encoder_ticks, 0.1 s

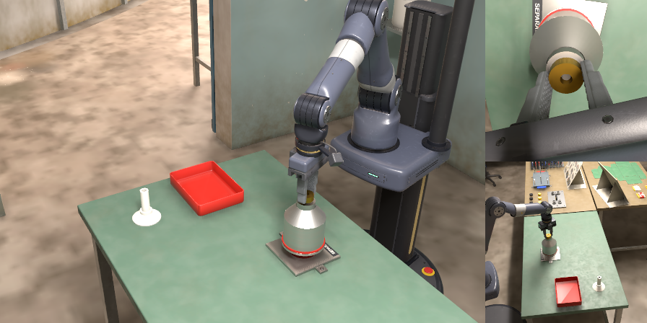R joints -16 41 66 0 72 -84, 569 150 182, 0 1 -100, 98 17 0, 35. Torso joints 471. Camera 1508 890 990, -60 -61 -52, -72 70 0
1864,2520,2804,2052,2866,1092,35,471

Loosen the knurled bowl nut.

1863,2517,2805,2047,2867,754,0,471
